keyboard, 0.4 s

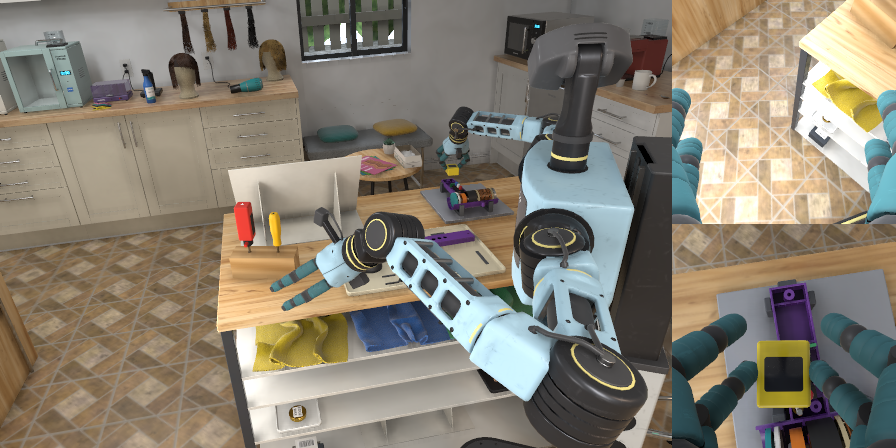R 376 635 1657, 1 83 56, 100 -2 2, 45, tips 19 -31 131, 19 31 131, -19 24 133, -19 -25 133. L -77 477 721, -63 61 49, 62 0 79, 112, tips 19 66 131, 19 -66 131, -19 -66 131, -19 66 131. Base. Camera 793, -3 46 89, 100 6 0

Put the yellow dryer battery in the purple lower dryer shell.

R> d6 f32 w26 q4 x1
